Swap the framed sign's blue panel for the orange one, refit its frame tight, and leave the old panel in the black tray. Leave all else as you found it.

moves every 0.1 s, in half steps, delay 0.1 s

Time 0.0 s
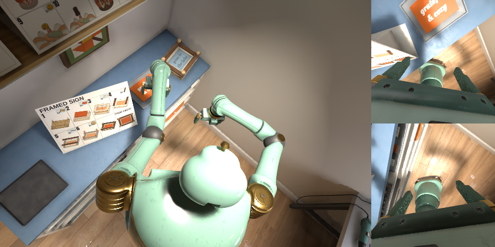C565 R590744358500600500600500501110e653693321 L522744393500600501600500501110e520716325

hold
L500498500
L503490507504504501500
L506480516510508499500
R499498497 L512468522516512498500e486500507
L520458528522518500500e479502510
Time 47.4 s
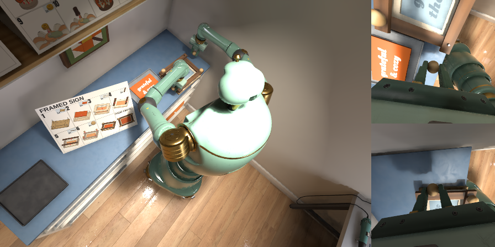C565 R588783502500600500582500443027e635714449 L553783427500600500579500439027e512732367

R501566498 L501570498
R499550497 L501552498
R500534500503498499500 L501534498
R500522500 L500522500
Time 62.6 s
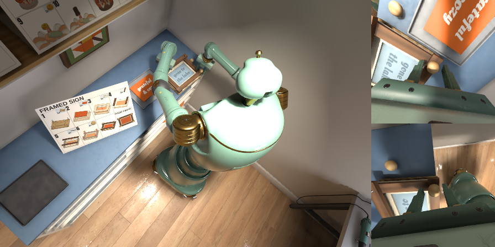C565 R601787472500600500584500446046e659740429 L537787461500600500408500539046e527724389

hold
R499498497
R501498496503500499460 L501498498500500500460
R501500496503500499460 L501498498500500500460
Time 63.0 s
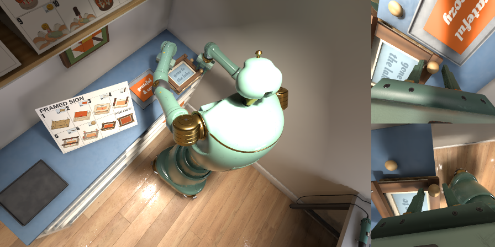C565 R600786472500600500584500446046e659740429 L537787461500600500408500539046e527724389

R499500497500500500462 L500500500500500500460
R499498497 L500500500500500500490
R499498497499492502500 L500500500501492498490
R498498499500454500500 L500500500500454500490e496496499
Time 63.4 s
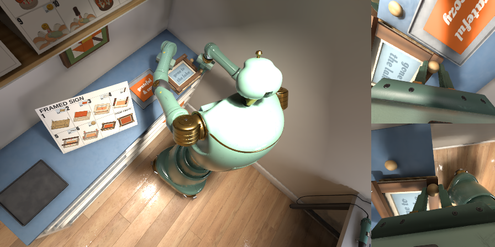C565 R601786472500600501585500447027e659740429 L537787461500600500408500538027e527724389

R498498499500414500500 L501500498500412500500
R498498499498394499500 L501500498500394500500
R498498499498390499500 L503500499500392500500
R498498499498390499500 L503500499500390500500
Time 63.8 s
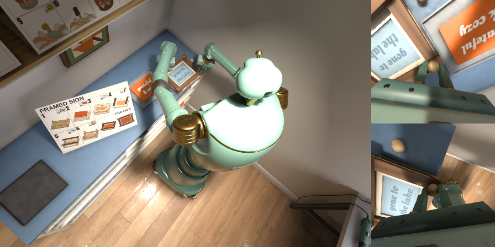C565 R601786472500600501600500498027e660740430 L536787461500600500401500485027e526724389

R498498499498390499500 L503500499498390499500
R497498501500388500500 L503500499498390499500
R496498499500390500500e498500499 L504500501500392500500
R496498499500390500500 L504500501500392500500
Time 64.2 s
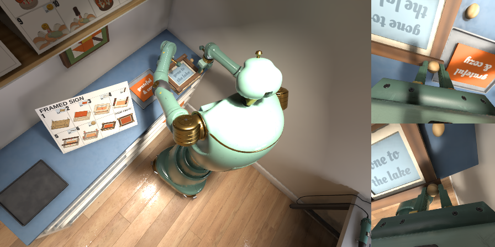C565 R601786472500600501560499580027e661738431 L536787461500600500454500411026e527724389

R496498499500390500500 L504500501500392500500
R497498498500390500500 L507500500501390498500
R497498498498390499500 L504500501501390498500e502500501
R497498498497390501500 L504500501501390498500
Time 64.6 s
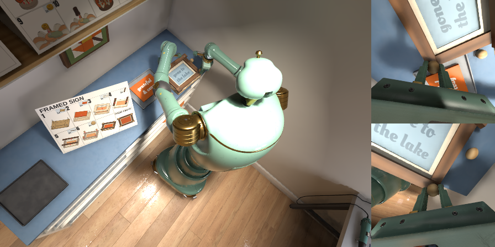C565 R601786472500600501482499598027e662737432 L536787461499600500535500406026e528725389

R495498497497388501500 L504500501501388498500
R497498498499388502500 L504500501501390498500
R497498498500388500500e498502499 L504500501501390498500
R497498498498390499500 L504500501500392500500
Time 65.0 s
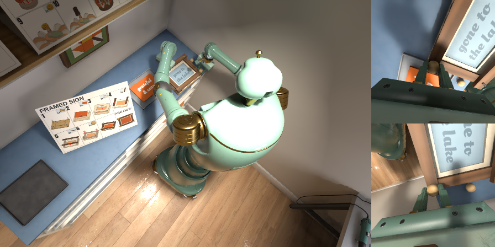C565 R601786472500600501420500561027e662736433 L536787461500600500589500454026e529726389

R497498498498390499500 L504500501500390500500
R499498497498390499500 L504500501501390498500
R499498497498388499500 L504500501500390500500
R498498499498390499500 L503500499500392500500
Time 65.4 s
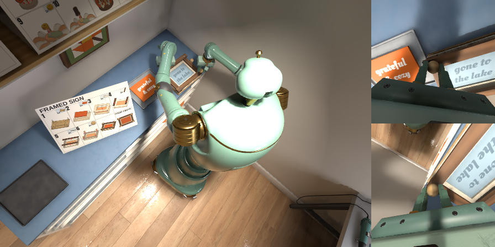C565 R601786472500600501404500471027e662736433 L536787461500600500589500545026e531727389

R498498499500390500500e498502499 L503500499500390500500e501504498
R500498500500392500500 L503500499500390500500
R500498500500398500519 L503500499500398500520
R500498500500438500500 L503500499500438500500
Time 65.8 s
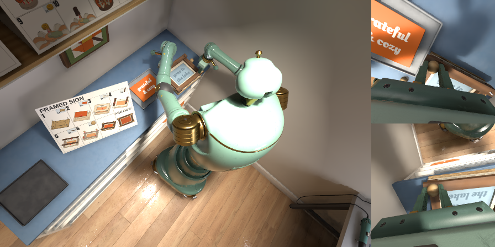C565 R601786472500600501448501414027e662736433 L536787461500600500536500593026e532728389

R500498500500478500500 L501500498500478500500
hold
R501500498500508500500 L498498499500508500500
R501500498500548500500 L500498500500546500500
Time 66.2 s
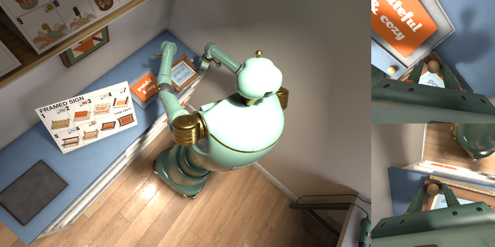C565 R600786472500600501473501404046e662735434 L537787461500600500510500599046e533728388

R501500498500588500500 L500500500502588501500
R500498500500606500500 L500500500502606501500
R500498500500610500500 L499498497500608500500
R501500498502610501500e497508493 L500498500500610500500
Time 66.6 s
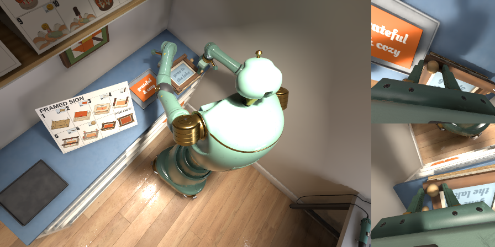C565 R601786472500600500427500432046e662735434 L537787461500600500560500580046e532728388

R501500498502608501500 L500498500500610500500
R501500498500610500500 L500498500500610500500
R498498499500610500500 L501498498500608500500
R498498499500610500500 L500500500500610500500
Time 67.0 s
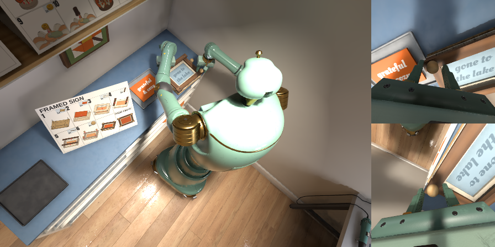C565 R601786472500600500400500509046e662736433 L537787461500600500600500508046e530727389

R499498497500608500500 L500500500500610500500
R501498498500608500500 L501498498500608500500
R501500498502610501500e496508495 L499498497500610500500
R500500500502608501500 L500498500501608498500
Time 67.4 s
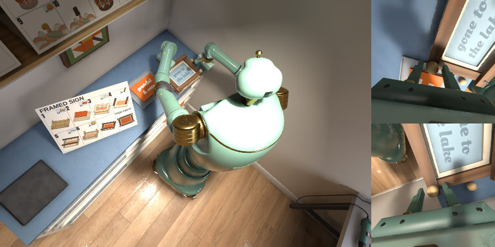C565 R601786472500600500440500580046e662736433 L537787461500600500573500432046e529726389

R499500497500608500500 L500498500501608498500
R501498498500610500500 L500498500502610501500e490492501
R501498498500610500500 L500500500502610501500
R500498500500610500500 L499500497500610500500
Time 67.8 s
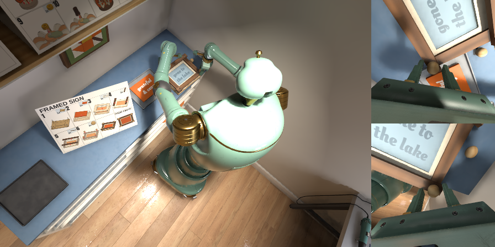C565 R601786472500600501529500596046e661738431 L537787461500600500488500401046e528724389

R500500500500610500500 L501498498500610500500
R501500498500610500500 L500498500500610500500
R501498498500608500500e494508494 L500498500501608498500
R500498500502610501500 L500498500501610498500
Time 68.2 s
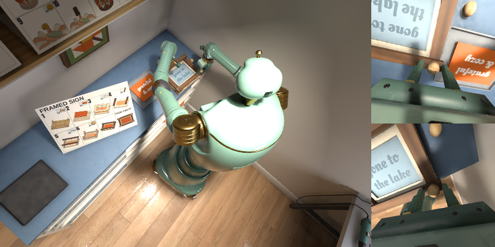C565 R601786472500600500585500552046e661738431 L536787461500600500425500434046e527724389

R499500497502608501500 L500500500502610501500
R499500497500608500500 L501500498502608501500
R501498498500602500500 L501498498500602500500
R500498500500564500500 L500498500500564500500
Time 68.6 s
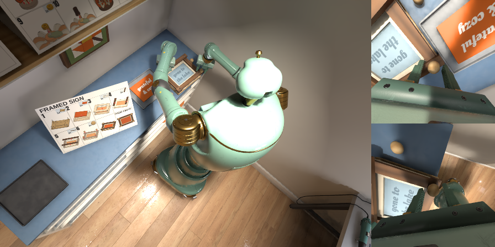C565 R601786472500600500593500462046e660740430 L537787461500600500402500521046e526723389

R500500500500522500500 L500500500
L501500498500502500500
hold
hold
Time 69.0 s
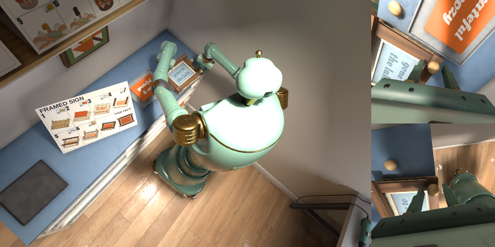C565 R601786472500600500584500446046e659740430 L537787461500600500408500539046e526723389

hold
hold
R499498497 L498498499
R499498497500500500460 L497498501499500497460
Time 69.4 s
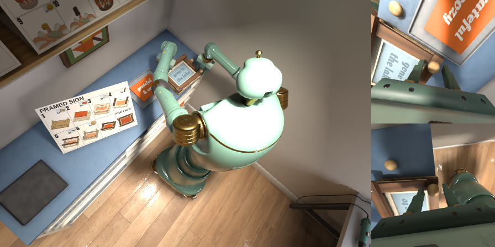C565 R601786472500600500584500446046e659740430 L537787461500600500408500539046e526723389

R499498497500500500460 L497498501499500497460
R498498499500500500462 L500498500500500500465
hold
R498498499500492500500 L500498500500492500500
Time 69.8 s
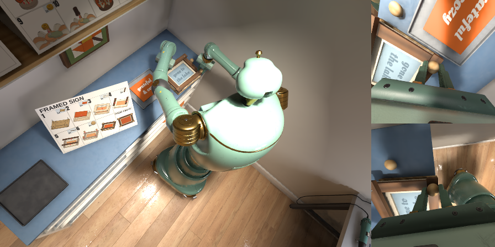C565 R600786471500600500584500446027e659740430 L536787461501600500408501539027e526723390

R498498499500454500500 L500498500500454500500
R500498500500412500500 L501498498500412500500
R500498500500392500500 L501498498499394502500
R498498499500390500500e500500500 L503498499499392502500
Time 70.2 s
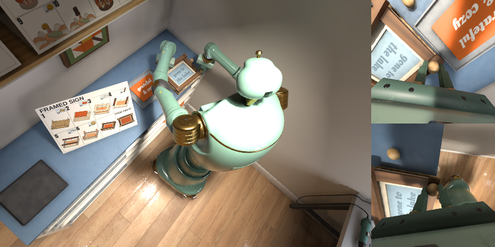C565 R600786471500600500597500477027e660739430 L536787461501600500400501505026e526723389

R498498499498390499500 L503498499500390500500e499498502
R498498499498390499500 L503498499500390500500
R497498498500392500500 L503498499498392499500
R497498498500390500500 L503498499498392499500
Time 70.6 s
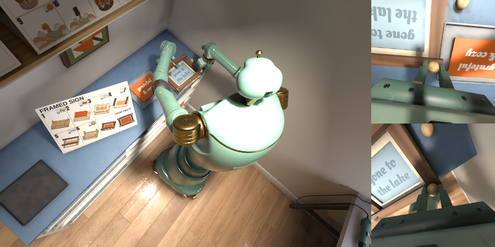C565 R601786472500600501575500566027e661738431 L536787461500600500437500422026e527724389

R497498498498390499500 L504498501498392499500
R497498498498390499500 L504498501500390500500
R497498498499392502500e500502500 L504498501500390500500
R497498498499390502500 L506498499498390499500
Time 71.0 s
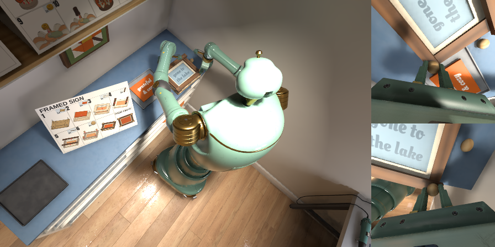C565 R601786472501600501502499600027e661737432 L536787461500600500515500401026e528725389

R498498496499390502500 L506498499498390499500
R498498496497392501500 L506498499500392500500
R498498496498390499500 L506498499500392500500
R498498496498390499500 L504498501498390499500e503498499
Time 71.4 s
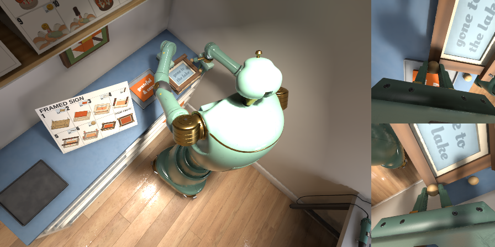C565 R601786472500600501427500568027e662736433 L536787461500600500584500445026e529726389

R498498496497392501500 L503498499498392499500
R498498499497390501500 L503498499501392498500
R498498499500390500500e498500499 L503498499500390500500
R499498497500390500500 L503498499500390500500
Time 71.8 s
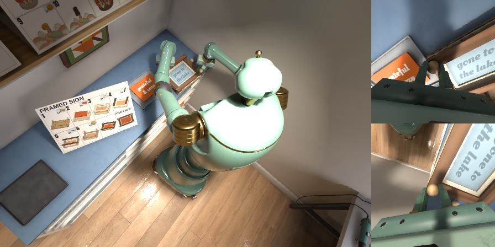C565 R601786472500600500400500491027e662736433 L536787461500600500597500525026e530726389

R501498498500390500500 L504498498500392500500
R500498500500390500500 L504498498500390500500
R500498500500392500500 L503498499498390499500
R500498500500400500519e498502499 L503498499498398499520
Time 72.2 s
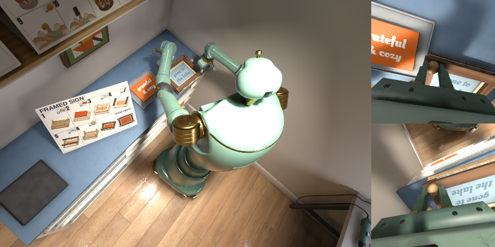C565 R600786472500600500432500427027e662735433 L536787461500600500555500583026e531728388

R502498501500436500500 L503498499500436500500
R501498498500478500500 L501500498500478500500
hold
R501500498500508500500 L498500499500508500500
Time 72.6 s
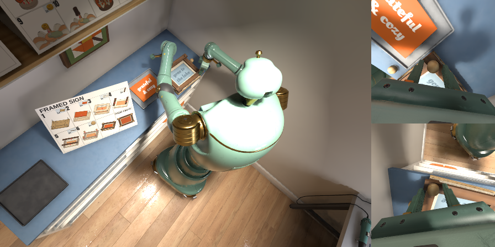C565 R601786472500600500474500403046e662736433 L537787461501600500509500600046e533728388

R500500500500546500500 L498498499500548500500
R500498500500588500500 L500498500500588500500e489490502
R501498498500608500500 L500498500500608500500
R501500498500610500500 L498498499500610500500
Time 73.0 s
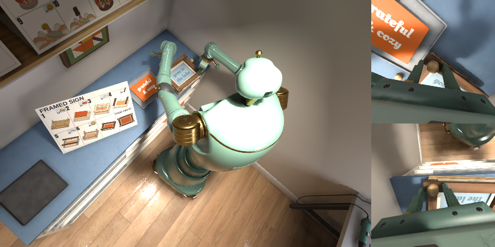C565 R601786472500600500435500424046e662736433 L536787461500600500551500586046e531727389

R500500500500610500500 L501498498503610499500
R498498499500610500500 L501500498501608498500
R499498497500610500500e496506495 L498500499500610500500
R501498498501608498500 L500498500502608501500
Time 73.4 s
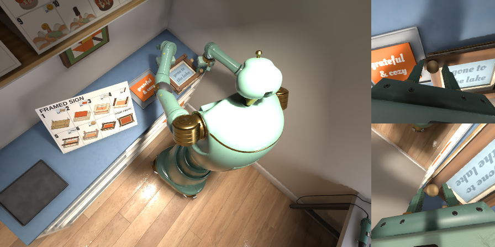C565 R601786472500600500401500488046e662736433 L536787461501600500596499529046e530727389

R500500500501608498500 L501498498502608501500
R498498499502608501500 L501498498500610500500
R499498497502608501500 L500498500500610500500
R501500498500610500500 L500498500500608500500
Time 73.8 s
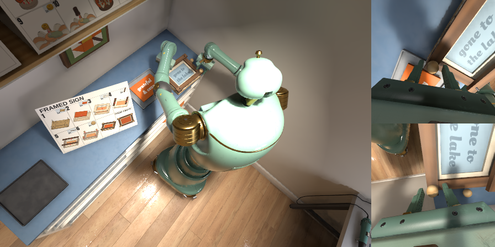C565 R600786472500600500424500565046e662737432 L536787461500600500585500448046e529726389

R501500498500610500500 L500500500501610498500
R498498499500610500500e494506494 L500500500501610498500
R498498499500610500500 L500498500502608501500
R501500498500610500500 L500498500502610501500
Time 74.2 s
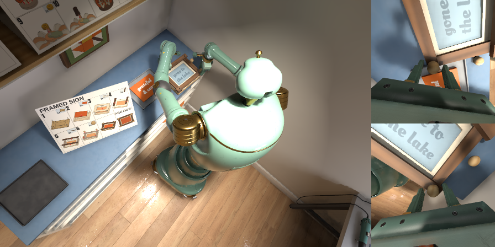C565 R600786472500600501498499600046e661737432 L536787461501600500519500402046e528725389

R501500498500608500500 L500498500501610498500
R501498498500608500500 L499500497501610498500
R500498500500608500500 L498500499502608501500
R500500500502608501500e494508494 L500498500502608501500
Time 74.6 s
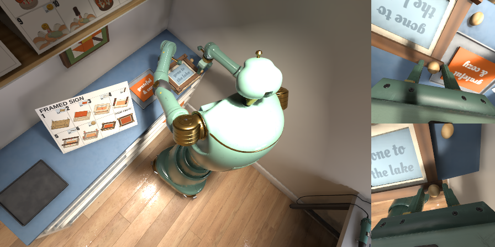C565 R600786471500600500573500568046e661738431 L536787461501600500439500421046e527724389

R501500498502610501500 L502498501501608498500
R499498497500610500500 L501498498501610498500
R499498497500610500500 L501498498503610499500e490494501
R500498500500602500500 L498500499502600501500
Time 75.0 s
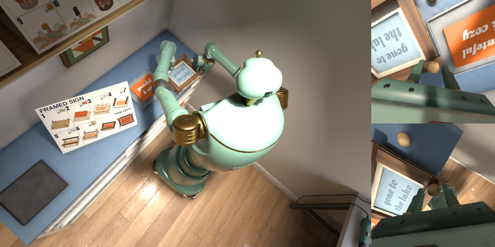C565 R600786471500600500598500481046e660739430 L536787461501600500400501502046e526723389

R500500500500562500500 L498498499500562500500
R501500498500520500500
L500498500500502500500
hold
